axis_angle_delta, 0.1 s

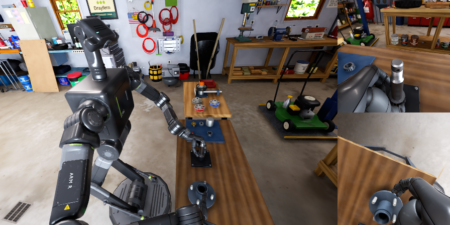R 442 -319 108, 31 86 -41, -5 -41 -91, 72, tips 15 3 125, 24 90 125, 6 90 125, -10 40 66, -22 39 60. L 468 3 46, 28 -49 -82, -86 -50 0, 24, tips 17 -19 125, 15 -71 126, 7 -45 63, -10 -43 56, -22 -42 51. Base. Camera 349 -615 776, -8 81 -57, 100 7 -4

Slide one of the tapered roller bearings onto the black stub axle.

right position: 0.3 0.4 -1.2; rotation: 0.39 -0.24 -0.89 0.1; gripper: 7.2; thumb: 0.0 0.0 0.0; index: 0.0 -0.1 0.0; middle: 0.0 0.0 0.0; ring: -0.1 0.0 0.0; little: 0.1 0.0 0.0
left position: -0.1 0.2 0.2; rotation: 0.18 0.98 -0.09 0.1; gripper: 2.6; thumb: 0.0 0.1 0.0; index: 0.0 -0.2 0.0; middle: 0.0 0.0 0.1; ring: 0.0 0.0 0.0; little: 0.1 0.1 0.1
base: 0.0 0.0 0.0
